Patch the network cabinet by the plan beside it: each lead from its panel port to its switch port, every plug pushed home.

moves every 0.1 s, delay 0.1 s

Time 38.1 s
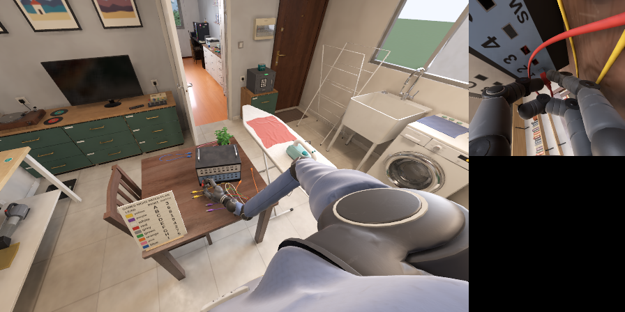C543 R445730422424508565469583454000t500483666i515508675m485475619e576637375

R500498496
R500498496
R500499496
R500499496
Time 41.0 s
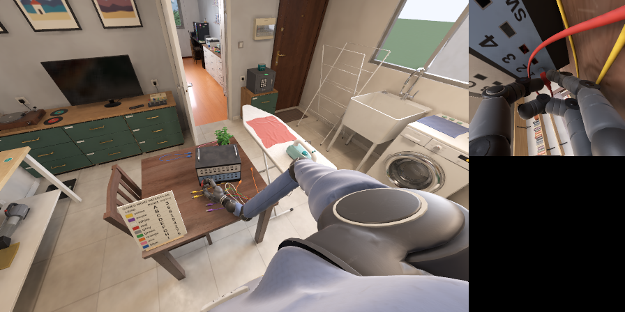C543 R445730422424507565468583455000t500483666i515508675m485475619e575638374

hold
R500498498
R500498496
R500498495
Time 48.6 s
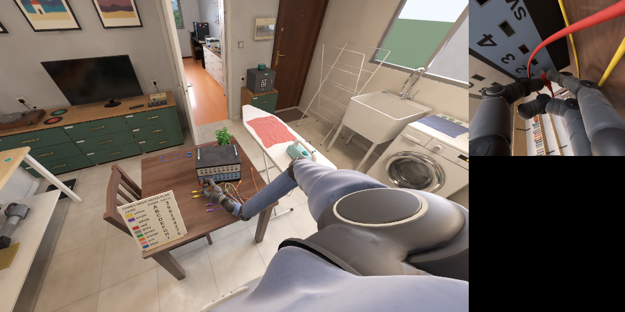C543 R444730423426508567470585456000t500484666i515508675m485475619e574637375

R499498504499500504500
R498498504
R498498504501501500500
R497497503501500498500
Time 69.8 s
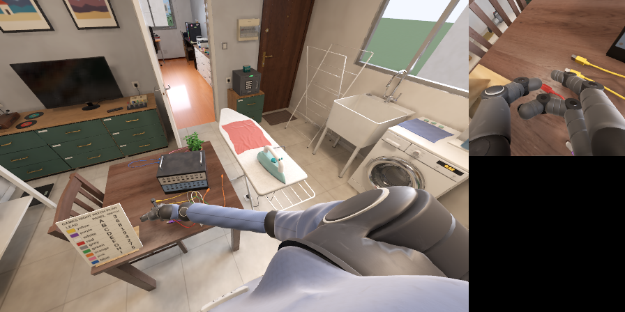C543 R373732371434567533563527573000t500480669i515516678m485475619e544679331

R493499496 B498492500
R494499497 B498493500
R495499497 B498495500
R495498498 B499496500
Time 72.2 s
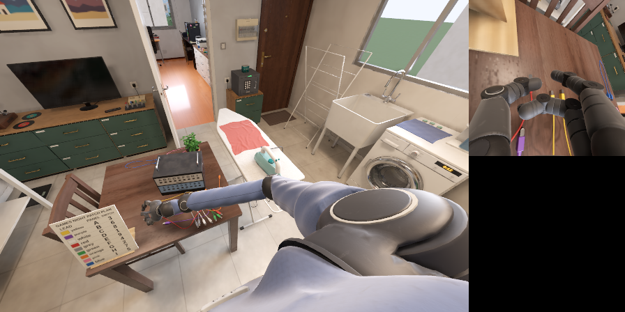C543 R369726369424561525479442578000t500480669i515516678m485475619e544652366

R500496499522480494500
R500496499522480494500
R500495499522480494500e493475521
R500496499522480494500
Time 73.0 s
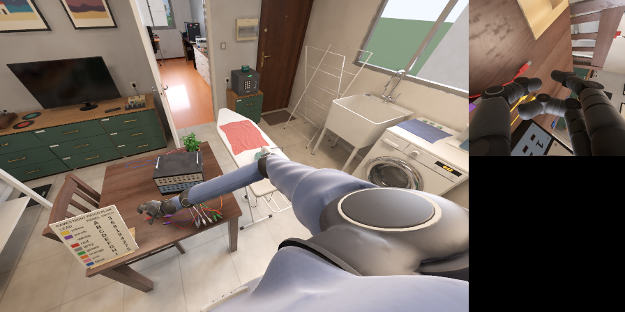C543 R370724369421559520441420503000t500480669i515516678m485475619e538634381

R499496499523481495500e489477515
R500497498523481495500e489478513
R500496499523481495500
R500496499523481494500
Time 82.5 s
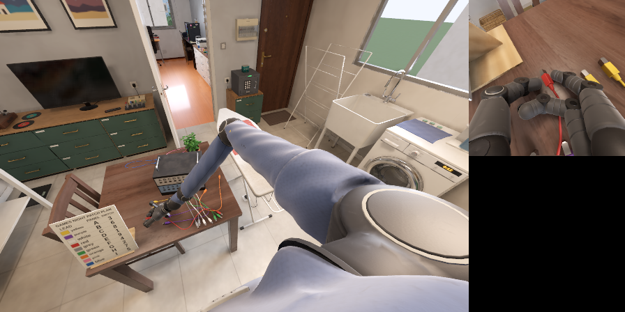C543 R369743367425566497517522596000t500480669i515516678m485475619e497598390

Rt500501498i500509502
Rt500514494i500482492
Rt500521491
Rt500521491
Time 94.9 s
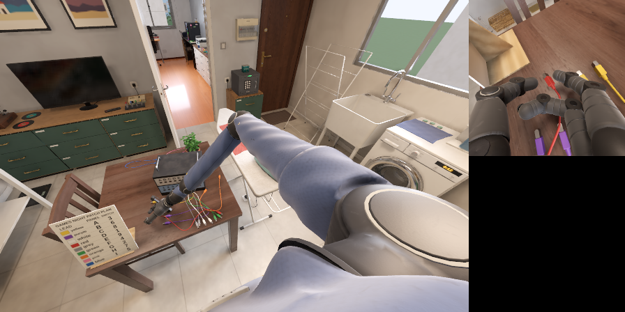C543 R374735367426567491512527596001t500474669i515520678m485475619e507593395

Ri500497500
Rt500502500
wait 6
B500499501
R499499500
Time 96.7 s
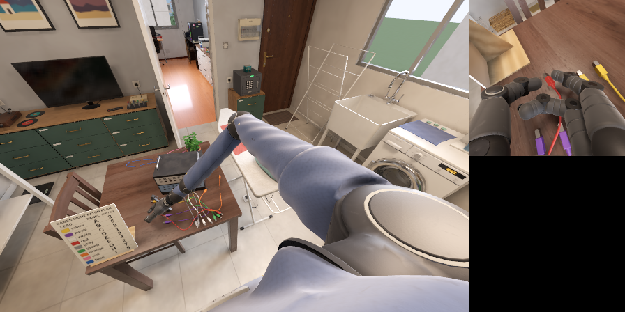C543 R374735369426567492514527595000t500480669i515517678m485475619e507593395

R498499503 B497492506
R498498503500501500500 B496491507
R498498504500502500500 B496491508
R498499504 B496490508
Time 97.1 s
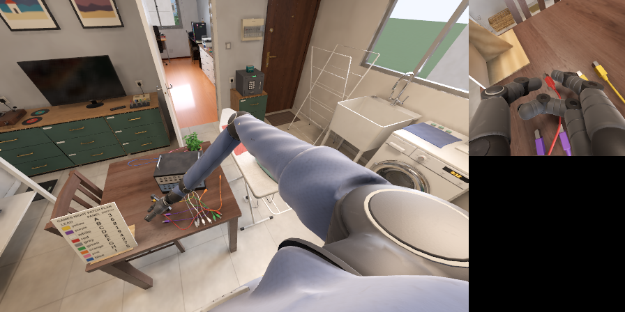C543 R373735371426567493516527595000t500480669i515517678m485475619e507594395

R497499505500502500500 B496490508
R497499505500502500500 B496489509
R498499505500502500500 B495488510
R498498505500502500500 B495488510
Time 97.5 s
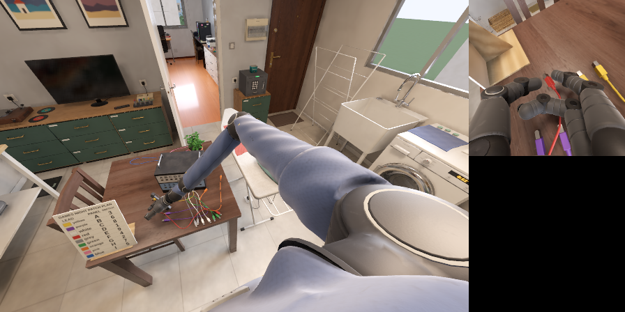C543 R372735374426567495518527595000t500480669i515517678m485475619e507594395

R498498506501502500500 B495488510
R497498506501502500500e494501498 B495487511
R497499506500502500500 B495486511
R497499506500503500500 B494485511
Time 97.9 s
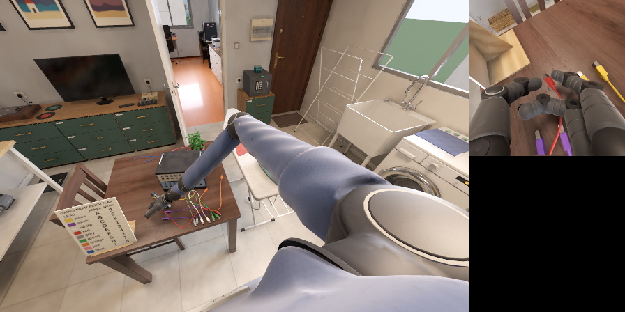C543 R371735377426567498521526594000t500480669i515517678m485475619e506594394

R498499507 B494485512
R498498507500502500500 B494485512
R497498507500503500500 B494485512
R497499506500503500500 B494485513
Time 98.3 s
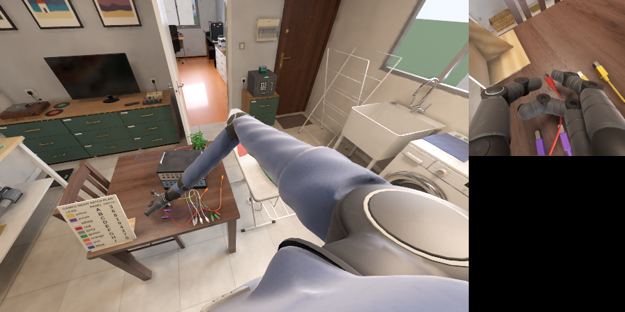C543 R370735380426567500524527593000t500480669i515517678m485475619e505595394

R497499507501503500500 B494484513
R497499509501503499500 B494484513
R498498508500503500500 B494484513
R498498508500502500500 B494484513
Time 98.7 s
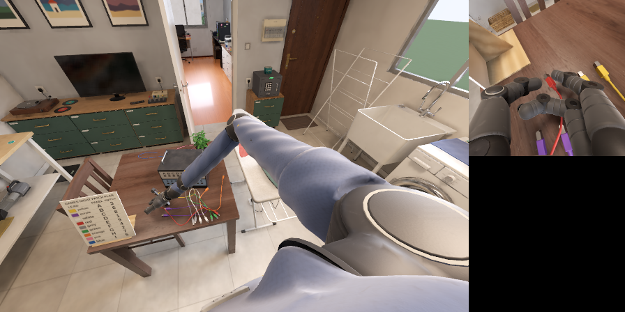C543 R368735384426567503528526592000t500480669i515517678m485475619e505595394

R498499508500502500500 B493483513
R497498508500503500500 B493483514
R498498508500503500500 B494483514
R498498508501503500500 B494483514
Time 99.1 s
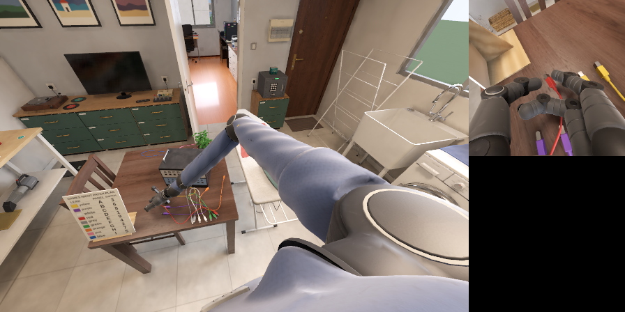C543 R368735388426567506532527591000t500480669i515517678m485475619e505596394

R498499508501503500500 B493483513
R498499508500503500500 B493484513
R499498508500503500500 B494484514
R498499508500503500500 B494483514
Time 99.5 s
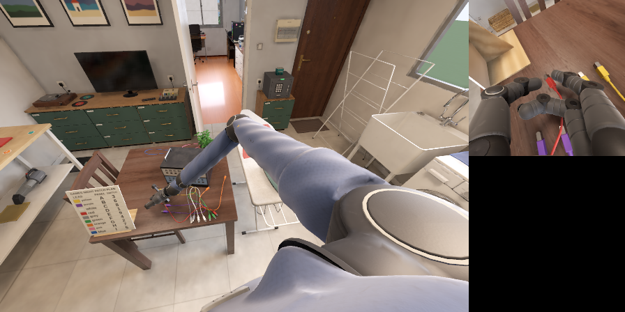C543 R367735392426567509535527590000t500480669i515517678m485475619e505596393

R498500508500503500500 B493483513
R499499509 B493484513
R499498507501502500500 B494484513
R498498507501503500500 B494484513
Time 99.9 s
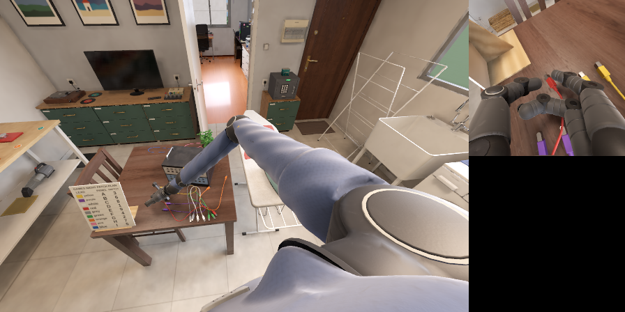C543 R366735396427567511538527588000t500480669i515517678m485475619e505597393

R498499507500503500500 B494485513
R499498508500503500500 B494485512
R499498507500503500500 B494485512
R500499507 B494486512
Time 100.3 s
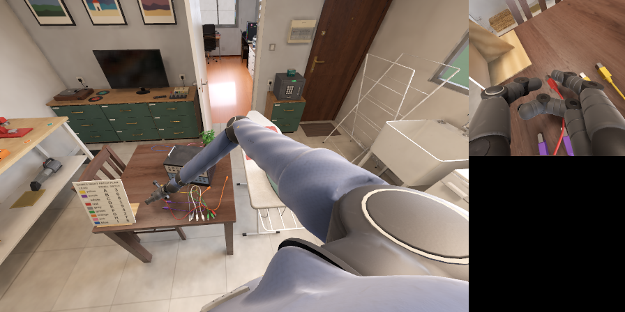C543 R366735400427567515542527587000t500480669i515517678m485475619e505597393

R500499507500502500500 B495486511
R500499506500502500500 B495486511
R500499506500502499500 B495487511
R499499506500502499500 B495487510
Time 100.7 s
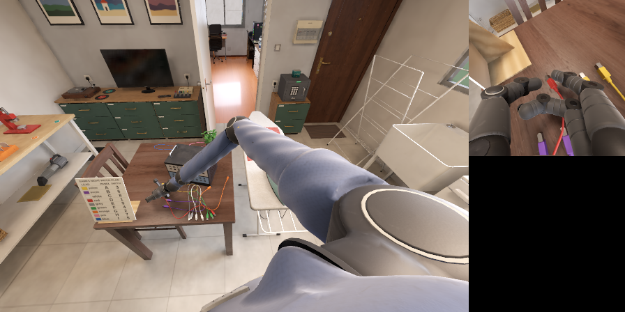C543 R366735403428567516544527585000t500480669i515517678m485475619e505598393

R499497506501503500500 B495488510
R500498505 B495488510
R499498505500502500500 B495489509
R499498505500502500500 B496490508
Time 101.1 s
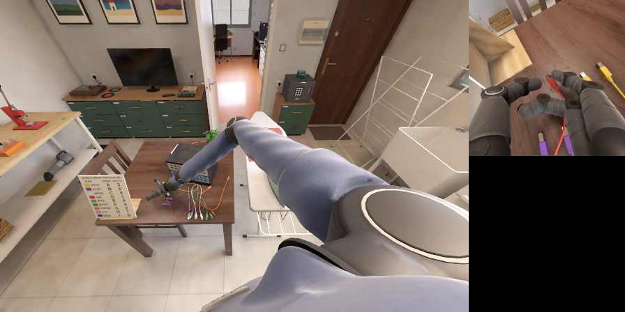C543 R365735406429567519547526584000t500480669i515517678m485475619e505598393

R500499504 B496490508
R500499504500501500500 B496490508
R500498504500502500500 B497491507
R500498504 B497492506
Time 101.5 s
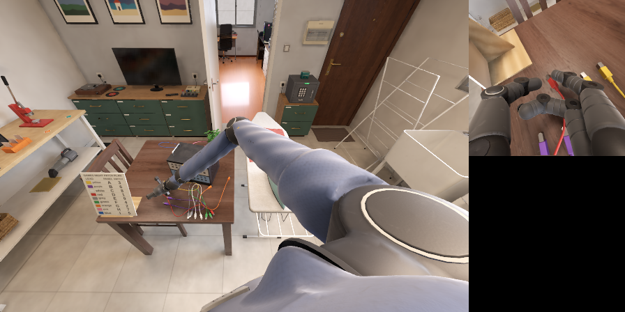C543 R365735408429567520549527583000t500480669i515517678m485475619e505598393

R499499503 B497493506
R500499502500501500500 B497494505
R500498502 B498494505
R500498502501501500500 B498495504
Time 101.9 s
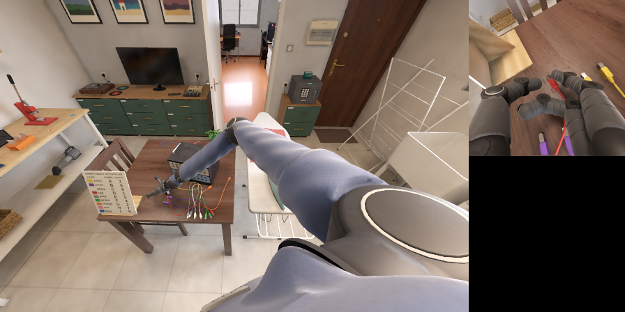C543 R365735410429567521551527582000t500480669i515517678m485475619e505599392

R500498502501501500500 B498496504
R500499501 B499496503
B499497502
R500499500 B499498502
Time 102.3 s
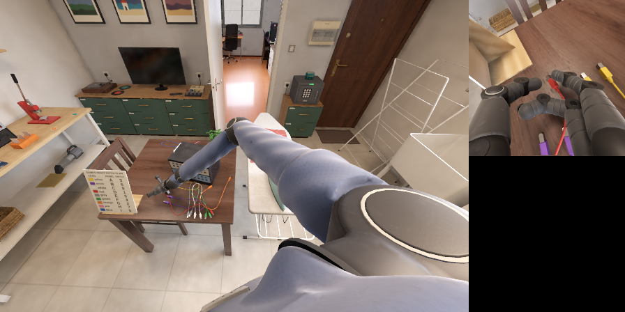C543 R365735411430567523551526582000t500480669i515517678m485475619e505599392

hold
hold
hold
R502502499507502500500
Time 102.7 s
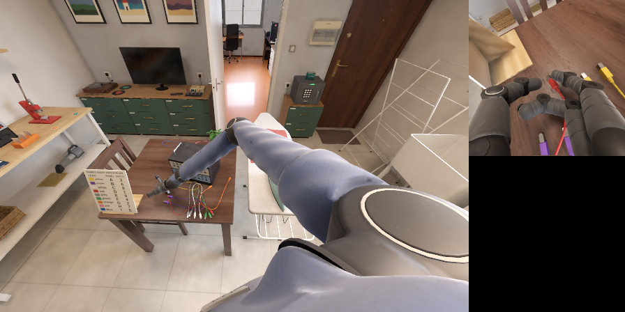C543 R365735411430567523551526582000t500480669i515517678m485475619e505599392

R504505500514503500500
R505507499517504500500
R505506500517504500500
R505507499517504500500
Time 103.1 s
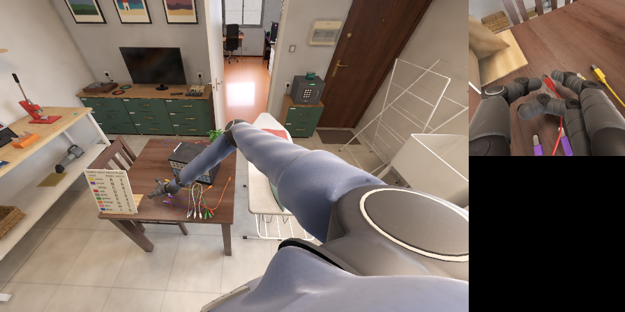C543 R367737412431562537555511583000t500480669i515517678m485475619e502602390

R504507499516504500500
R503509499511503500500
R501510498
R498507499
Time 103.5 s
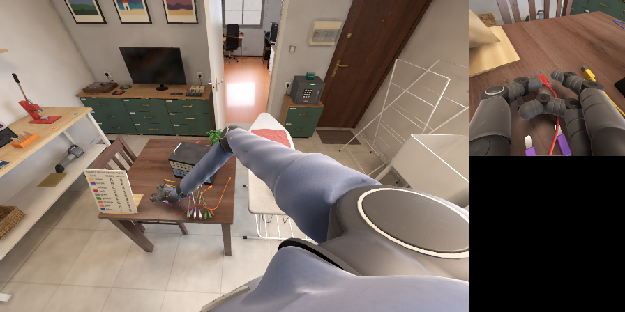C543 R369741413433554551558496581000t500480669i515517678m485475619e498607386

R495502499
R493499499
R494498499
R496498498
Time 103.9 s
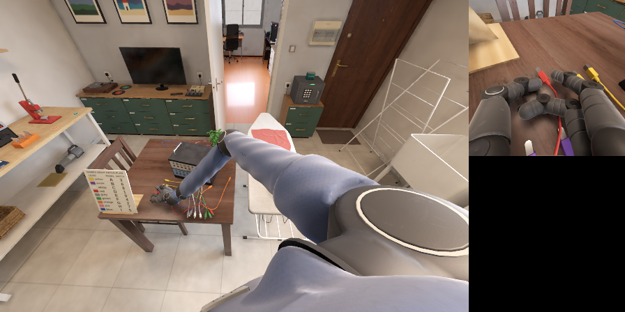C543 R367743413433554551558496581000t500480669i515517678m485475619e496609385

R497499498
hold
hold
hold
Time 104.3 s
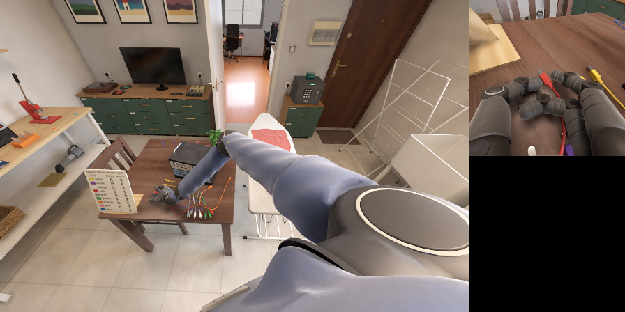C543 R366743413433554551558496581000t500480669i515517678m485475619e495609385

R498499500500501500500
R497499500500502500500
R496500499
R497500500500502499500t500501499
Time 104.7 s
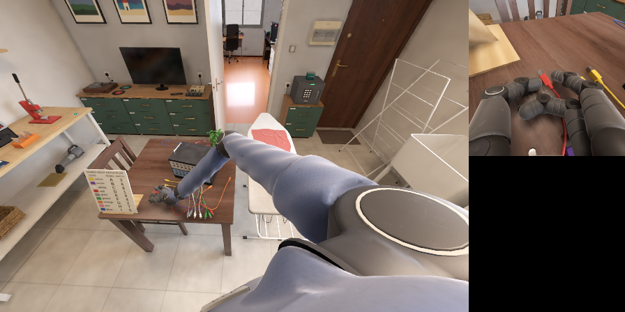C543 R365743413434554552560496580000t500480669i515517678m485475619e495610384

Rt500501497
Rt500499497
R500499499t500499497
Rt500500499
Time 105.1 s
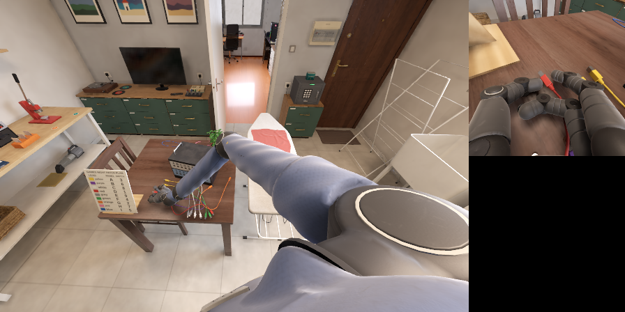C543 R364743414435554553561496579000t500480666i515517678m485475619e494610384

Rt500500502
hold
R500499499t500500503
R500500499
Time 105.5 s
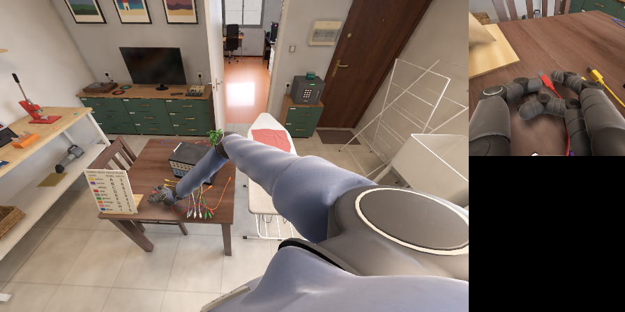C543 R364743414435554553561496579000t500480667i515517678m485475619e494610384

R500501499t500502500
Rt500502498
Rt500502497
Rt500500497
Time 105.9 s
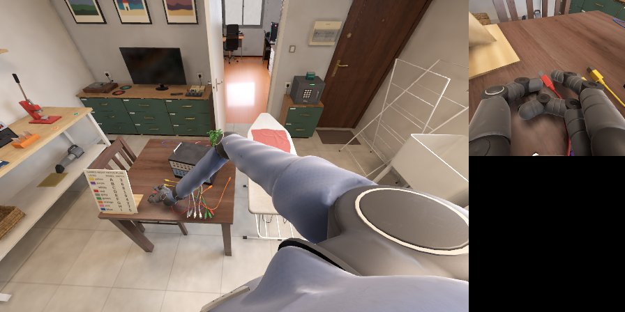C543 R364743414435554553561496579000t500482666i515517678m485475619e494611384

Rt500499497
hold
R500500498
hold
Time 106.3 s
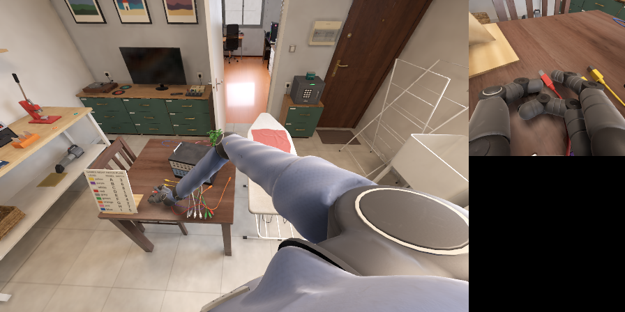C543 R364744414435554553561496579000t500482663i515517678m485475619e494611383

Rt500501502
Rt500501503
Rt500501504
R500500500t500500505
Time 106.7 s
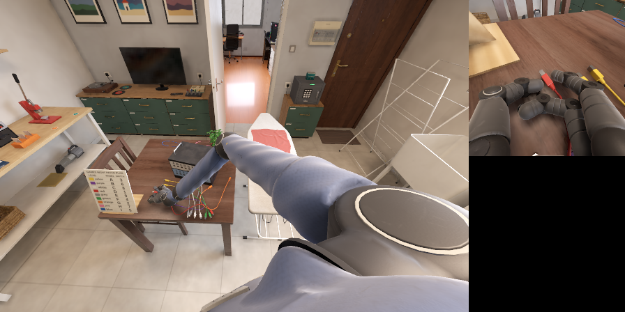C543 R364744414435554553561496579000t500483664i515517678m485475619e494611384

Rt500498505
R500502500t500496504
Rt500493503
Rt500490502
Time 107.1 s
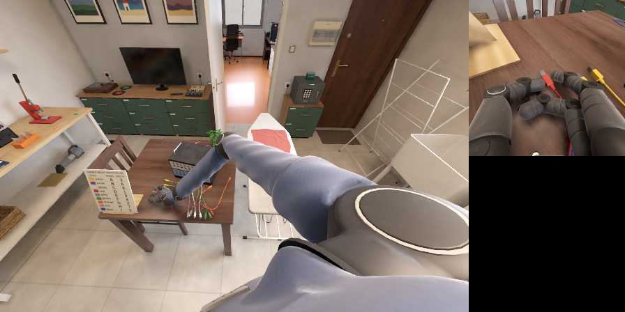C543 R364743414435554553561496579000t500485666i515517678m485475619e494611384

Rt500489500
Rt500490499
Rt500491498
Rt500495499
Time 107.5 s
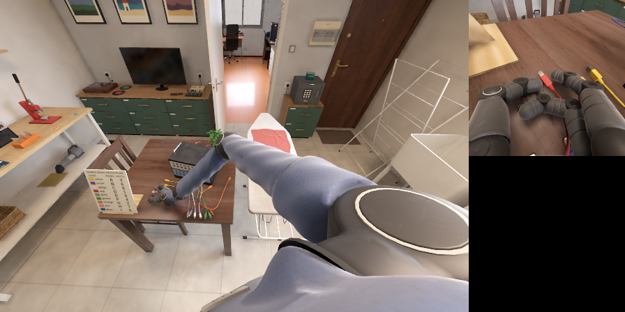C543 R364744414435554553561496579000t500479663i515517678m485475619e494611383

R499499497t500501500
R500497497t500507502
R500497498t500508502
hold
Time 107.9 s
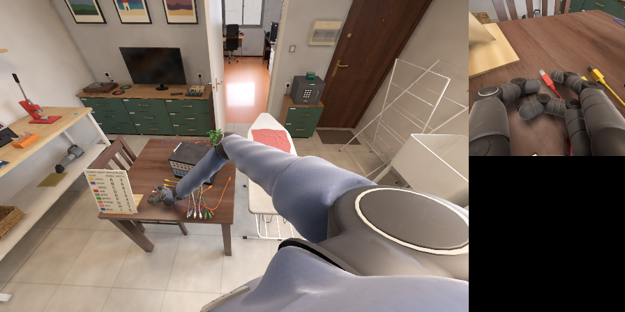C543 R364744414435554553561496579000t500480663i515517678m485475619e494610384

hold
hold
hold
hold
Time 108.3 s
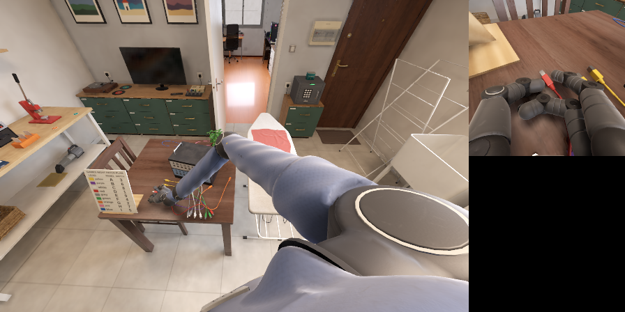C543 R364743414435554553561496579000t500485664i515517678m485475619e494610383

Rt500504502i500496500
Rt500504503i500483493
Rt500502503
Rt500502502i500482492
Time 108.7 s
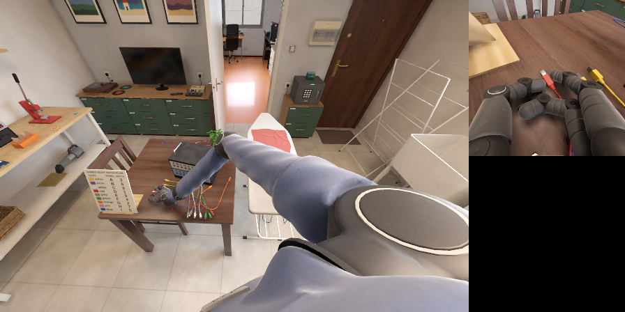C543 R364743414435554553561496579000t500487667i515512677m485475619e494610384

Rt500504499i500483491
Rt500508497i500483491
Rt500510494
hold
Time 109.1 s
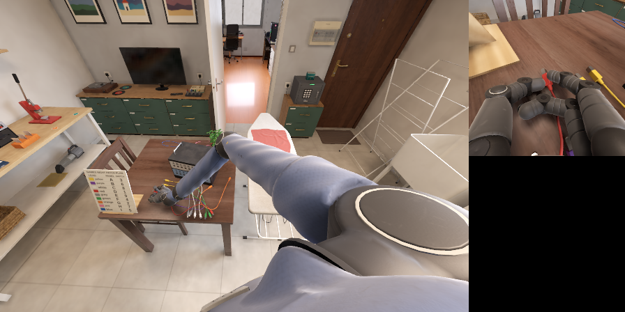C543 R364743414435554553561496579000t500486668i515509676m485475619e494610384

Rt500511494
Rt500511494
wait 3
R500499499
hold
hold
Rt500484503i500510500
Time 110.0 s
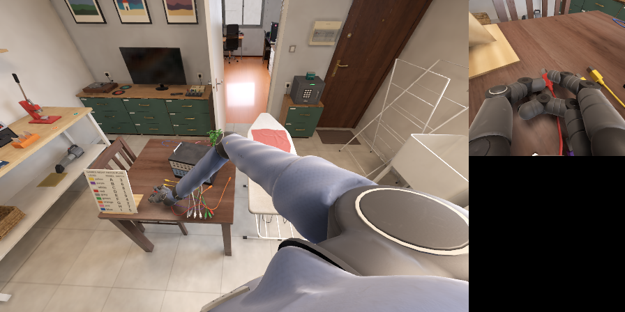C543 R364743414435554553561496579000t500486667i515509676m485475619e494610384

Rt500487501i500511501
Rt500490499i500512501
Rt500490498i500508502
Rt500492498i500501501
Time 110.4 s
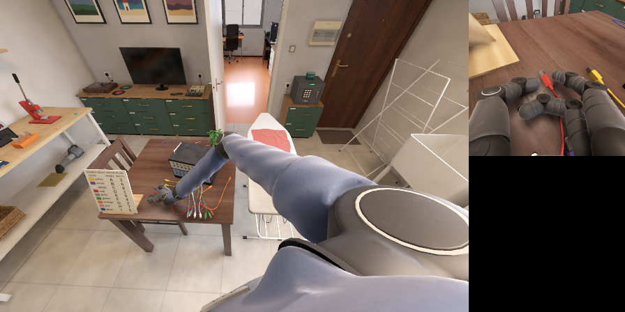C543 R364743414435554553561496579000t500475666i515520676m485475619e494610384

Rt500497497i500498501
Rt500506497
Rt500512497
hold
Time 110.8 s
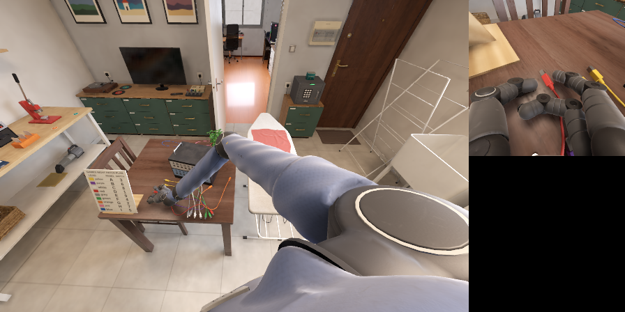C543 R364743414435554553561496579000t500477663i515519677m485475619e494610384

hold
Rt500502500i500500501
R500498499
R500495499
R500492499
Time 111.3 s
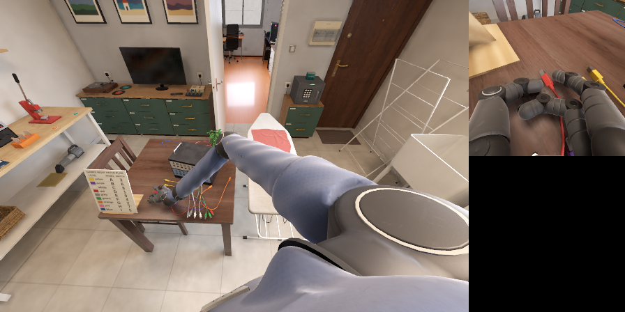C543 R364743414435554553561496579000t500482662i515519678m485475619e494610384

R500491499
R499492499
R499494499
R499495499
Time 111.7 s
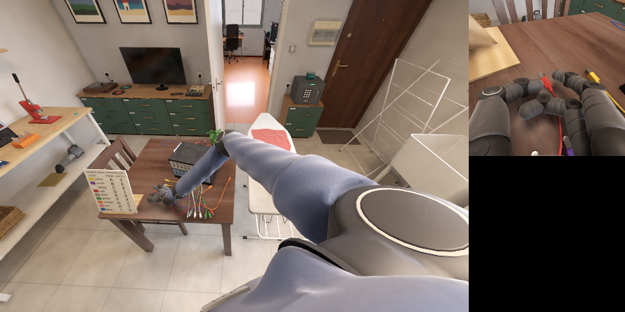C543 R364740414435554553561496579000t500482662i515519678m485475619e495608385

hold
hold
hold
R500499499503507500500
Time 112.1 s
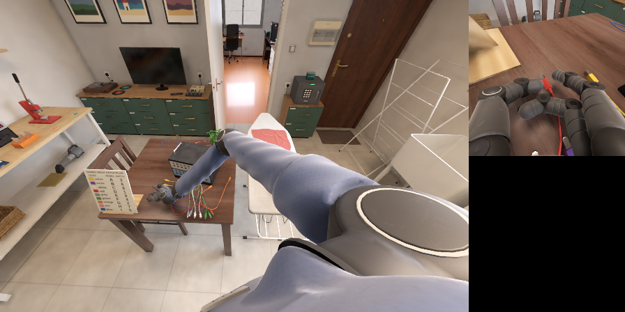C543 R364740414435554553561496579000t500482662i515519678m485475619e495608385

R500499500506513500500
R500503498505510500500
R500507498
R500506499
